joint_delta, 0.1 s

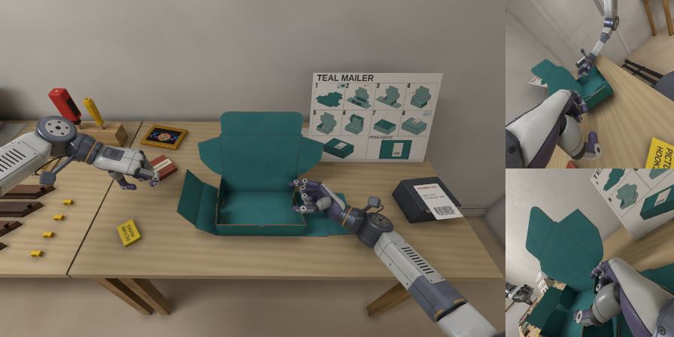R joints 11 32 -29 79 140 -37 -21, 540 -118 76, -1 100 -3, 100 1 -1, 48, tips 17 4 124, 15 90 125, 6 43 74, -10 40 66, -21 39 59. L joints 54 58 -61 78 124 -74 -85, 526 286 131, 1 -24 -97, 1 97 -24, 25, tips 16 -19 107, 17 -74 108, 6 -44 74, -10 -40 66, -21 -39 59. Torso joints 692. Base. Head 0 48. Camera 125 1 652, 67 0 -74, 0 -100 0

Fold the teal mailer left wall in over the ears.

R501494497480500494499505t491497498i493504499r500500501l500500501 L503495499494498497501519t502514514i500482515m498490529r499497524l500500513 T499 B500500500
